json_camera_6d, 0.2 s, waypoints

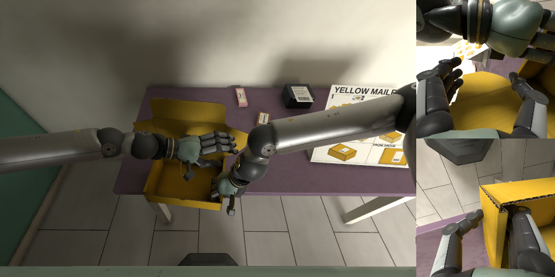R 47 194 650, -25 55 80, -96 -23 -14, 4, tips 0 -11 143, 23 11 145, 0 10 145, -23 10 145. L 47 49 574, 93 14 35, -36 60 71, 87, tips 0 53 145, 23 -52 147, 0 -52 146, -23 -52 147. Base. Head 0 52. Camera 660, 0 -61 -79
{"right": {"position": [0.047, 0.194, 0.650], "rotation": [-0.108, 0.805, -0.584, -0.962, -0.232, -0.141], "gripper": 0.004, "thumb": [0.000, -0.011, 0.143], "index": [0.023, 0.011, 0.145], "middle": [0.000, 0.010, 0.145], "ring": [-0.023, 0.010, 0.145]}, "left": {"position": [0.047, 0.049, 0.574], "rotation": [0.116, 0.787, -0.606, -0.362, 0.601, 0.712], "gripper": 0.087, "thumb": [0.000, 0.053, 0.145], "index": [0.023, -0.052, 0.147], "middle": [0.000, -0.052, 0.146], "ring": [-0.023, -0.052, 0.147]}, "base": [0.000, 0.000, 0.000], "head": [0.000, 0.909]}

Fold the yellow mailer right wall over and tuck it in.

{"right": {"position": [0.048, 0.194, 0.649], "rotation": [-0.108, 0.805, -0.583, -0.962, -0.234, -0.144], "gripper": 0.000, "thumb": [0.000, 0.008, 0.134], "index": [0.023, 0.001, 0.141], "middle": [0.000, -0.002, 0.140], "ring": [-0.023, -0.002, 0.140]}, "left": {"position": [0.072, 0.063, 0.586], "rotation": [0.118, 0.786, -0.606, -0.333, 0.607, 0.722], "gripper": 0.087, "thumb": [0.000, 0.053, 0.145], "index": [0.023, -0.052, 0.147], "middle": [0.000, -0.051, 0.146], "ring": [-0.023, -0.052, 0.146]}, "base": [0.000, 0.000, 0.000], "head": [0.001, 0.909]}
